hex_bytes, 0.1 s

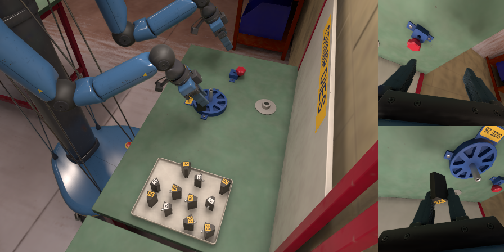R 47 656 655, 56 83 9, -17 0 99, 29. L 157 655 1005, 52 85 9, -16 0 99, 94. Camera 800, 0 78 63, 100 0 0

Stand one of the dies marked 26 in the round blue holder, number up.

73C8EB85B8237F5824FFF800800800800800800000
